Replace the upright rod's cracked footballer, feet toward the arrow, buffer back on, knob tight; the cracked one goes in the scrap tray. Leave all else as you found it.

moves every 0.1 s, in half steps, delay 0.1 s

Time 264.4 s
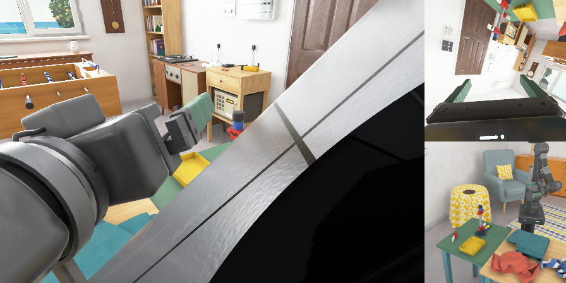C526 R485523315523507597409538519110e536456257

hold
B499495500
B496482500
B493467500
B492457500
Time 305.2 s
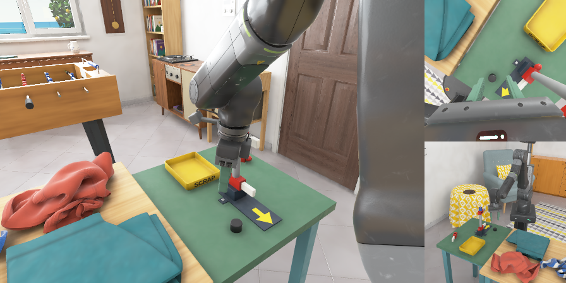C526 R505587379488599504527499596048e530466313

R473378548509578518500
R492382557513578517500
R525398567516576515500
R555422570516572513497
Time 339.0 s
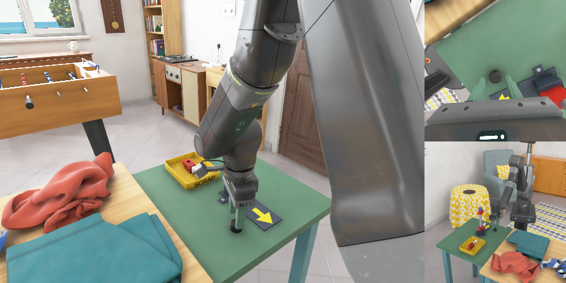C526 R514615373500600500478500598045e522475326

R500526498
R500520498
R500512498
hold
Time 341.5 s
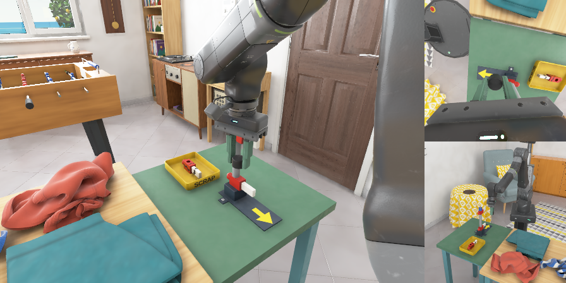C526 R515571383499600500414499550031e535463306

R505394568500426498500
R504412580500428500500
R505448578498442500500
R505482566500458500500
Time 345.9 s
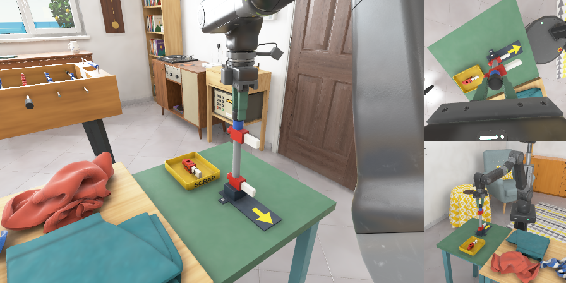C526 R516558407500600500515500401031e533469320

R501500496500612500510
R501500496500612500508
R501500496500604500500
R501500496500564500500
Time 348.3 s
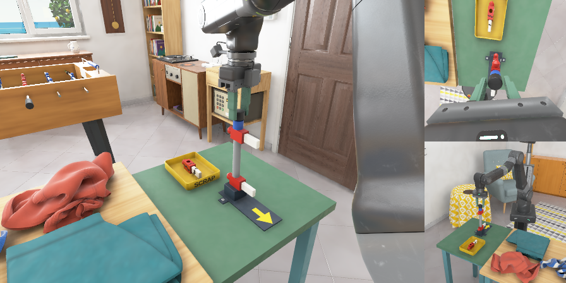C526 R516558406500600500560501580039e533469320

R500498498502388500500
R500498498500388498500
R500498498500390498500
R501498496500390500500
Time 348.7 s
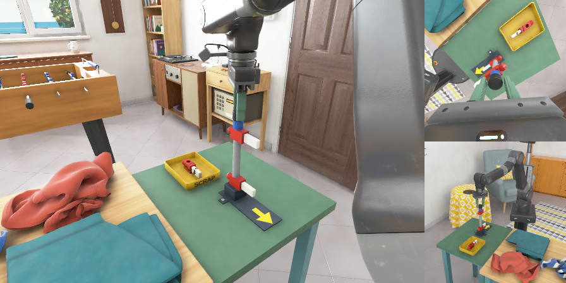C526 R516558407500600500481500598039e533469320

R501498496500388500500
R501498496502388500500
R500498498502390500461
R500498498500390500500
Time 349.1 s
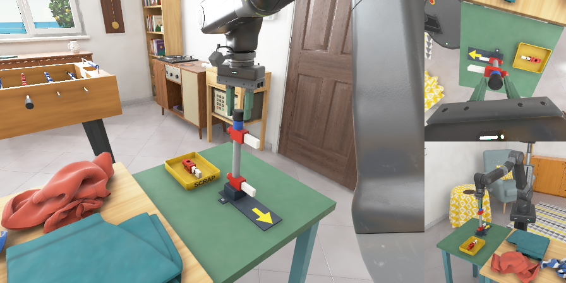C526 R516558406500600500414500552039e533469320

R500498498500396500500
R501498496500434500500
R501498496
hold
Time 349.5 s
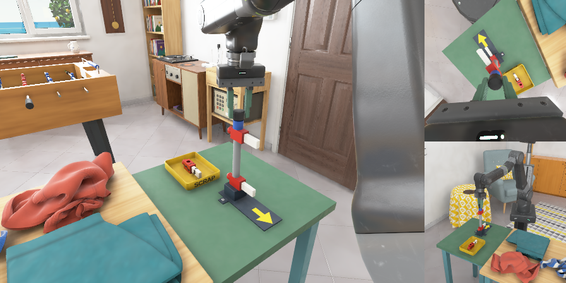C526 R516558407500600500401500485031e533469320

hold
hold
hold
R501498496500546500500
R501498496500592500500
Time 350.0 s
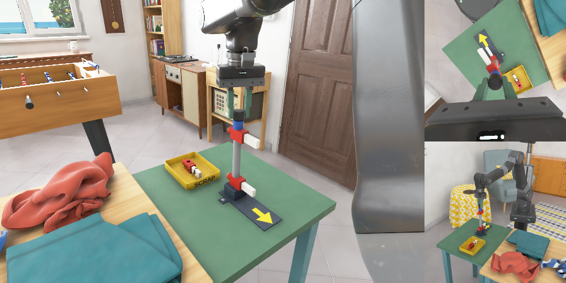C526 R516558407500600500401500488031e533469320

R501498496500610500500
R501498496500612500500
R501498496500612500500
R501498496500610500500
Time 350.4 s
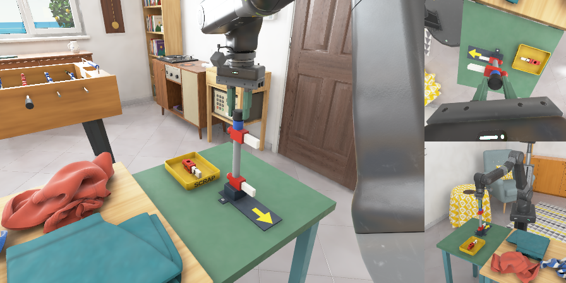C526 R516558407500600500424500565031e533469320

R501498496500610500500
R501498496500612500500
R501498496500612500500
R501498496500612500500
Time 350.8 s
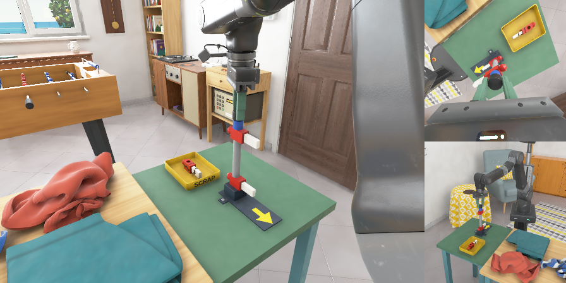C526 R516558406500600500496500600031e533469320

R501498496500612500500
R501498496500610500500
R501498496500610500500
R501498496500612500500
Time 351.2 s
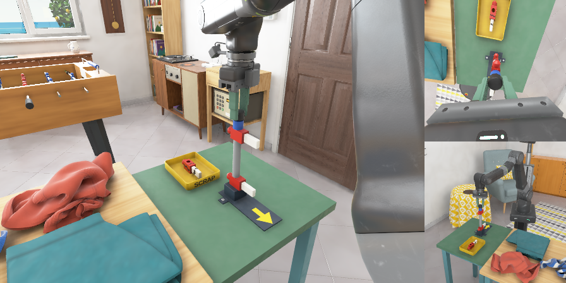C526 R516558406500600500571500570031e533469320

R501498496500612500500
R501498496500612500500
R501498496500612500500
R501498496500610500500
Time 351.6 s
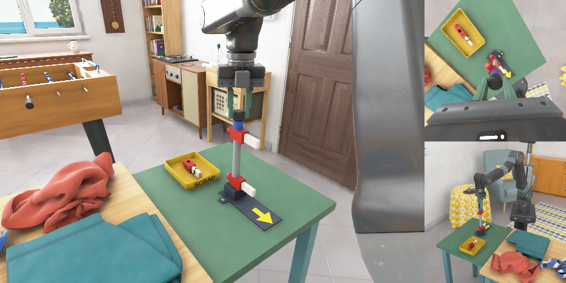C526 R516558406500600500600500494031e533469320

R501498496500610500500
R501498496500612500500
R501498496500612500500
R501498496500612500500
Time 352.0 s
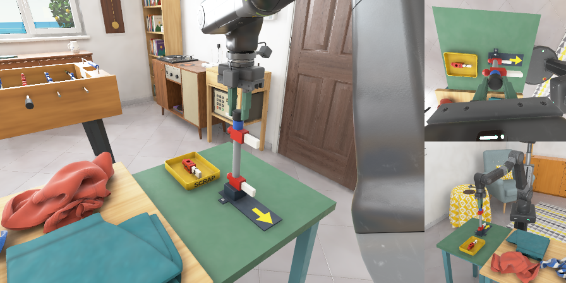C526 R516558406500600500562500422031e533469320

R501498496500612500500
R501498496500610500500
R501498496500610500500
R501498496500612500510
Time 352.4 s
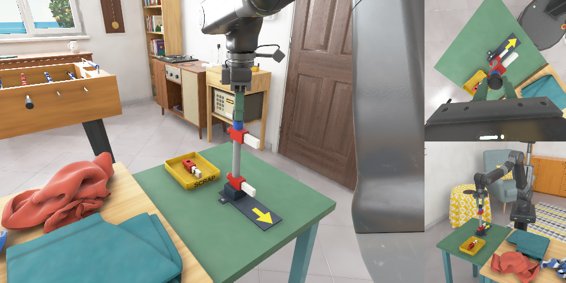C526 R516558407500600500484500401031e533469320

R501498496500612500508
R501498496500604500500
R501498496500564500500
R500498498500514500500
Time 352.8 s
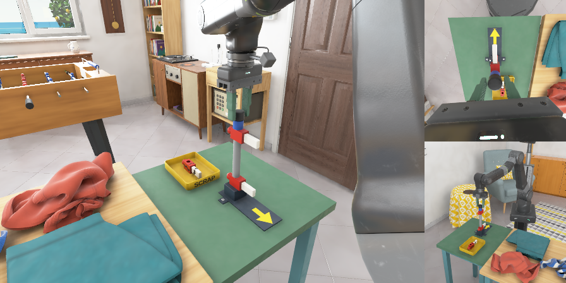C526 R516558406500600500420500440039e533469320

R500498498500456500500
R500498498500412500500
R500498498500392500500
R500498498500388500500
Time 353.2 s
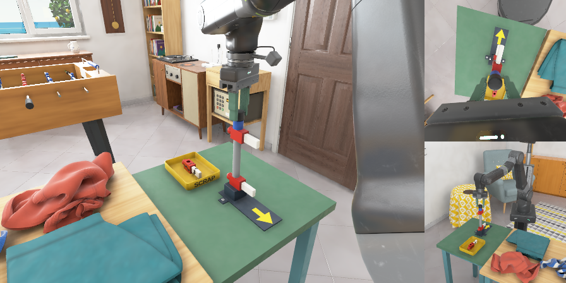C526 R516558406500600500450500414039e533469320

R501498496500388500500
R501498496500388500500
R501498496500390500500
R500498498500390500500
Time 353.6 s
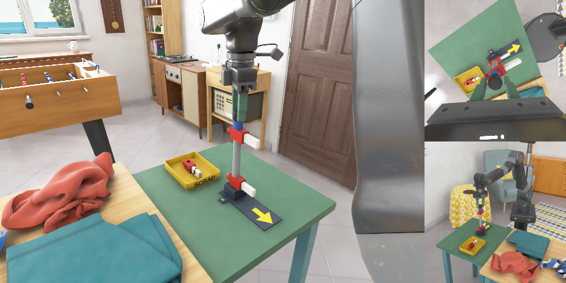C526 R516558406500600500531500405039e533469320

R500498498500388500500
R500498498500388500500
R501498496500390500500
R501498496500390500500
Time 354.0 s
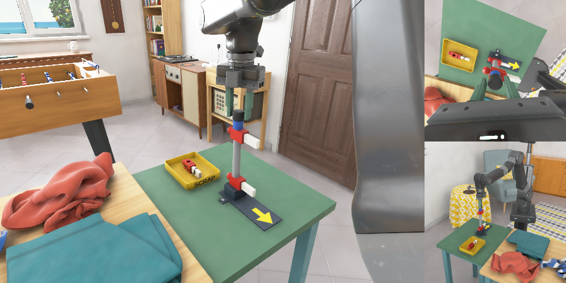C526 R516558407500600500591500459039e533469320

R501498496500388500500
R500498498500388500500
R500498498500390500500
R500498498500390500500
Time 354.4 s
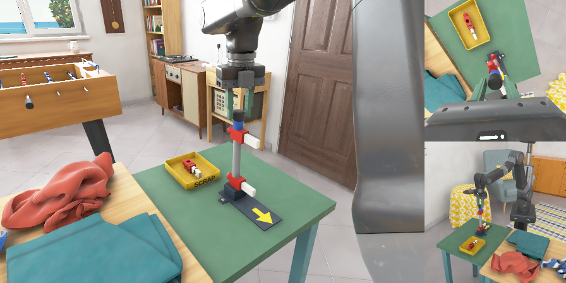C526 R516558407500600500592500540039e533469320

R501498496500388500500
R501498496500388500500
R501498496500390500500
R500498498502390500500
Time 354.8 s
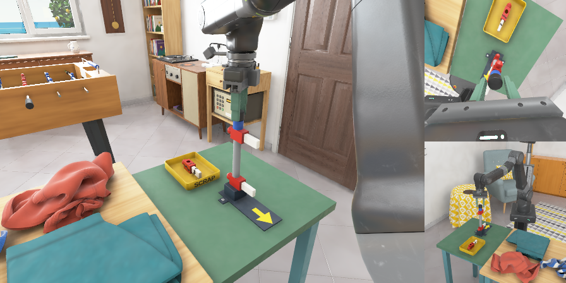C526 R516558406500600500532500595039e533469320

R500498498502388500500
R501498496500388500500
R501498496500390500500
R500498498500390500500
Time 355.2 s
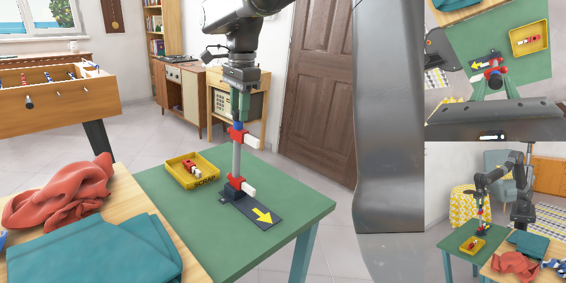C526 R516558406500600500452500587039e533469320

R500498498502388500500
R501498496502388500461
R501496496500390500500
R498498498500398500500
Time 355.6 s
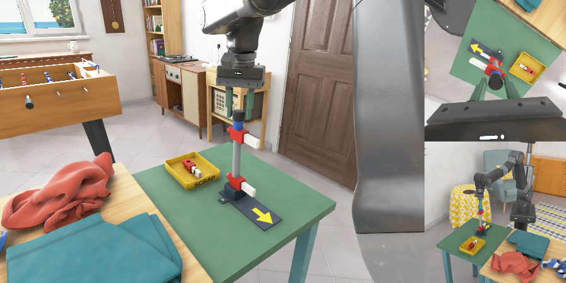C526 R516558406500600500403500523039e533469320

R498500498500436500500
R501498496500476500500
hold
hold
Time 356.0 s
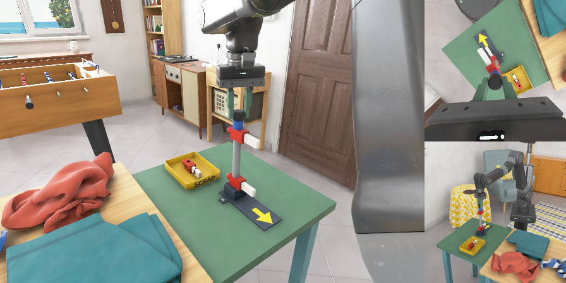C526 R516558407500600500401500484031e533469320

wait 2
R501498496500546500500
R501498496500592500500
R501498496500610500500
R501498496500612500500
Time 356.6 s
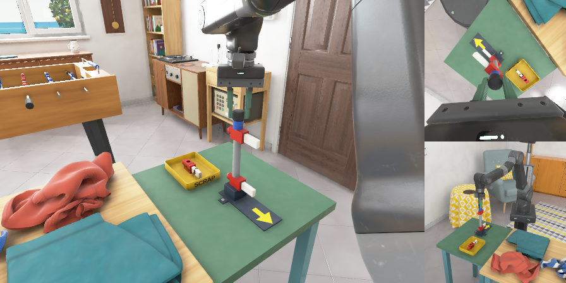C526 R516558407500600500401500517031e533469320

R501498496500612500500
R501498496500612500500
R501498496500612500500
R501498496500612500500
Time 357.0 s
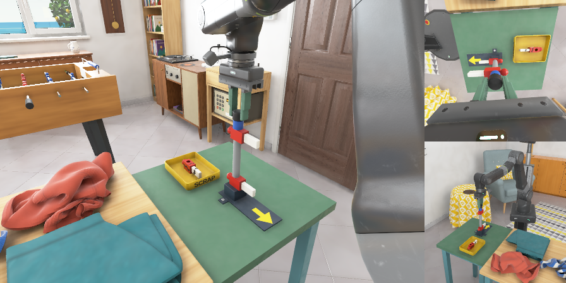C526 R516558407500600500447500585031e533469320

R501498496500610500500
R501498496500610500500
R501498496500612500500
R501498496500612500500
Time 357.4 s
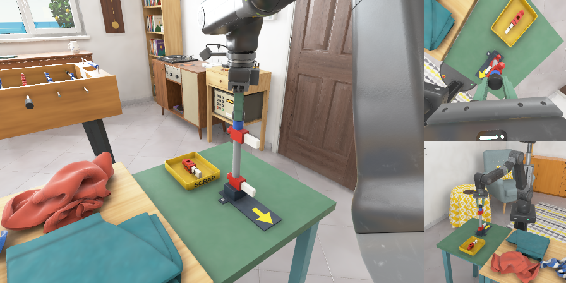C526 R516558406500600500527500596031e533469320

R501498496500612500500
R501498496500612500500
R501498496500612500500
R501498496500610500500
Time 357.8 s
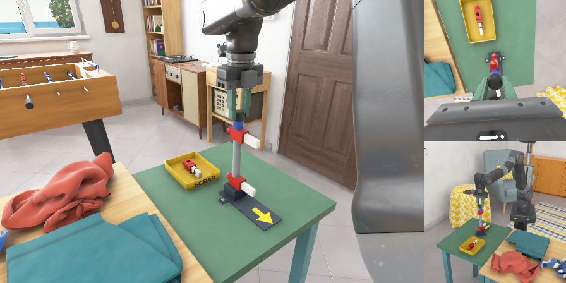C526 R516558406500600500590500544031e533469320

R501498496500610500500
R501498496500612500500
R501498496500612500500
R501498496500612500500
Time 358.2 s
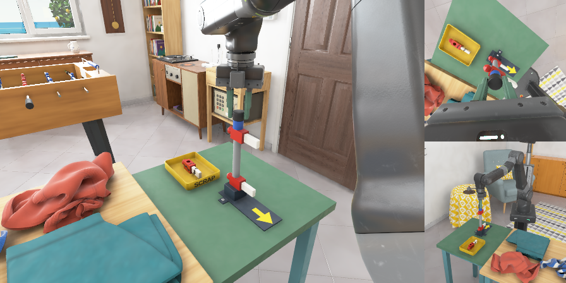C526 R516558406500600500593500463031e533469320

R501498496500612500500
R501498496500612500500
R501498496500612500500
R501498496500612500500
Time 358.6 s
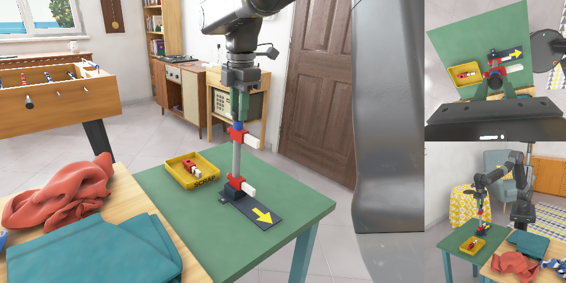C526 R516558406500600500535500406031e533469320

R501498496500610500500
R501498496500610500510
R501498496500612500508
R501498496500604500500
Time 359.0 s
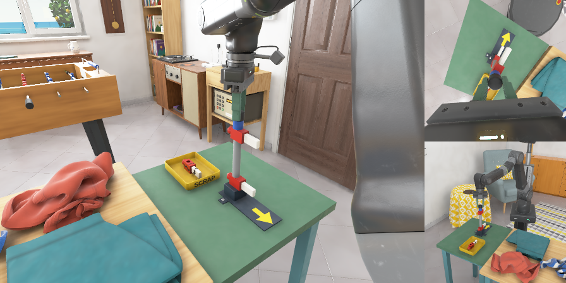C526 R516558407500600500455500411031e533469320

R501498496500564500500
R500498498502514500500
R500498498502456500500
R501498496500412500500
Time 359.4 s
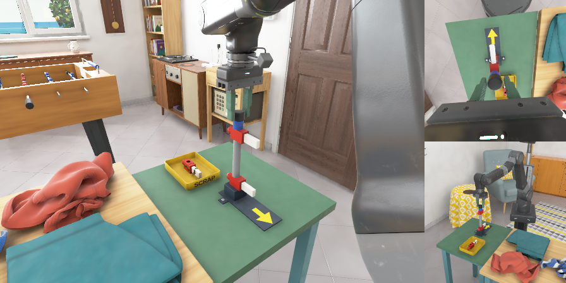C526 R516558406500600500419500442039e533469320

R500498498500392500500
R500498498500388500500
R500498498500390500500
R501498496500390500500
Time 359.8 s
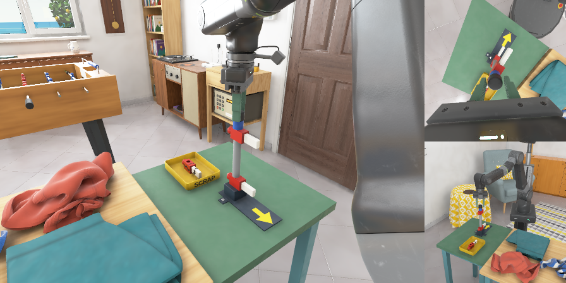C526 R516558406500600500479500402039e533469320

R501498496500388500500
R501498496500388500500
R500498498500390500500
R500498498500390500500
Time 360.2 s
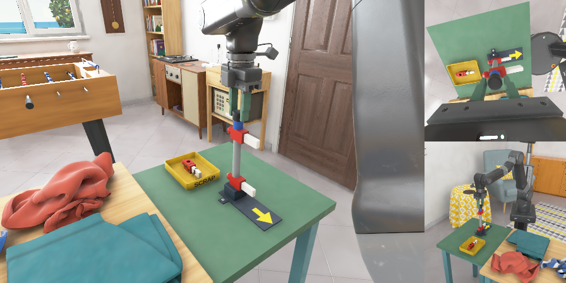C526 R516558406500600500566500425039e533469320

R500498498500388500500
R501498496500388500500
R501498496500390500500
R501498496502390500500
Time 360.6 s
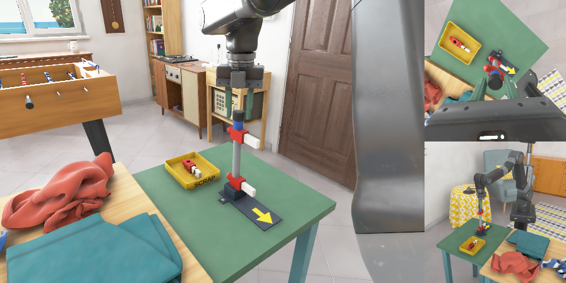C526 R516558406500600500599500488039e533469320

R500498498502388500500
R500498498500388500500
R500498498500390500500
R501498496500390500500
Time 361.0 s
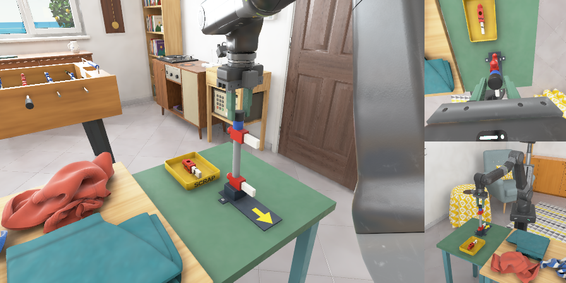C526 R516558406500600500575500566039e533469320

R501498496500388500500
R500498498500388500500
R500498498502390500500
R501498496502390500500
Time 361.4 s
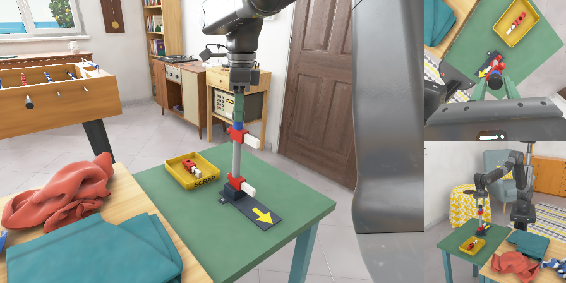C526 R516558407500600500502500600039e533469321

R501498496500388498500
R500498498500388498500
R498498498500390500500
R501498496500390502461
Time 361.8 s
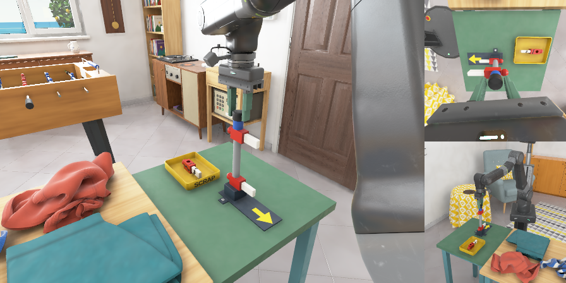C526 R516558407500600500427500569039e533469320

R501498496500388500500
R501498496502396500500
R500498498502436500500
R500498498500476500500
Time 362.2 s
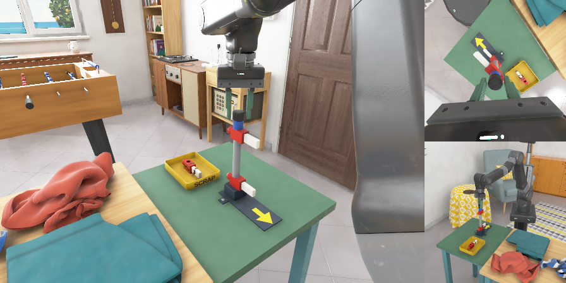C526 R516558406500600500401500488031e533469320

R500498498500496500500
hold
hold
hold
R500498498500546500500
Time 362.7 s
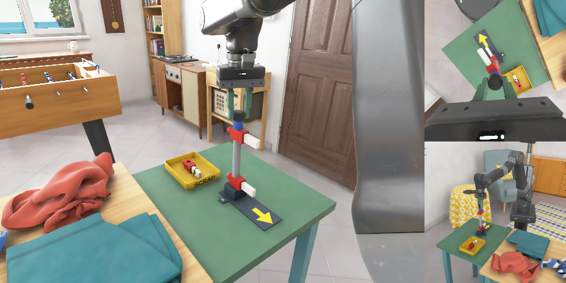C526 R516558406500600500401500484031e533469320

R500498498500594500500
R500498498500610500500
R500498498500610500500
R500498498500612500500
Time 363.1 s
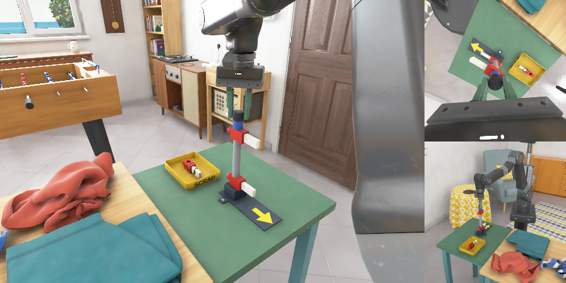C526 R516558406500600500407500538031e533469320

R500498498500612500500
R503498496500612500500
R503498496500612500500
R503498496500612500500
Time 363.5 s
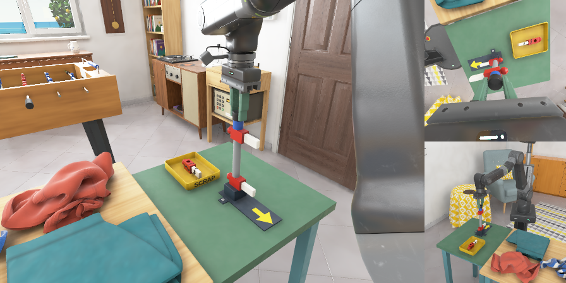C526 R516558406500600500466500594031e533469320

R503498496500610500500
R503498496500610500500
R503498496500612500500
R501498496500612500500
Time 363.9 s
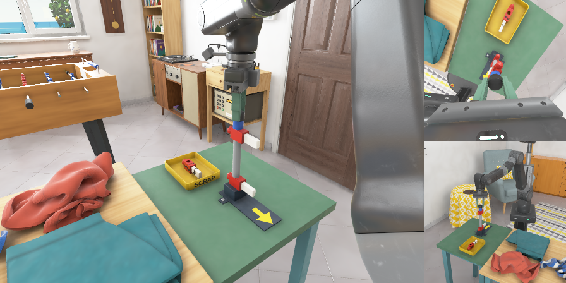C526 R516558407500600500546500589031e533469320

R501498496500612500500
R501498496500612500500
R501498496500612500500
R501498496500610500500
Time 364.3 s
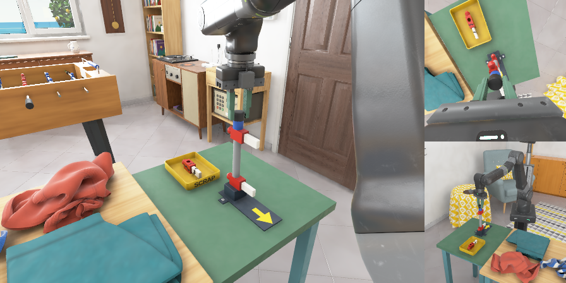C526 R516558407500600500597500525031e533469320

R501498496500610500500
R501498496500612500500
R501498496500612500500
R501498496500612500500
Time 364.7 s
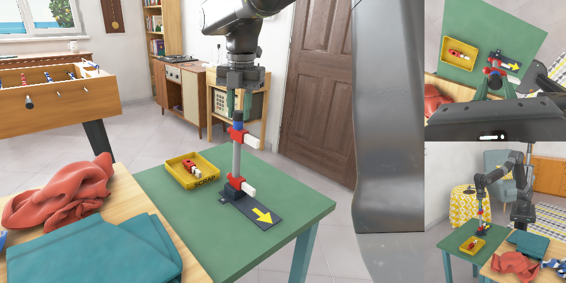C526 R516558407500600500583500445031e533469320

R501498496500612500500
R501498496500612500500
R501498496500610500500
R501498496500610500500
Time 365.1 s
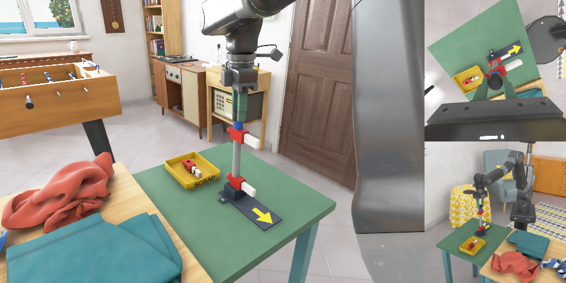C526 R516558407500600500515500401031e533469320

R501498496500612500510
R501498496500612500508
R501498496500604500500
R500498498500564500500
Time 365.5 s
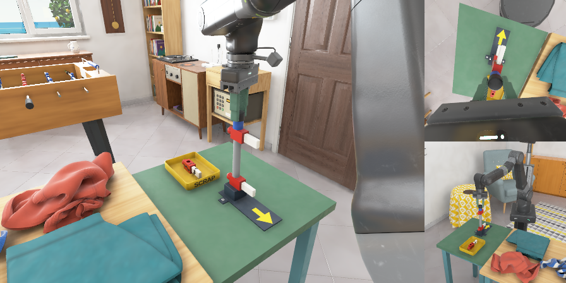C526 R516558406500600500437500423031e533469320

R500498498500514500500
R500498498500456500500
R501498496500412500500
R501496496502394500500
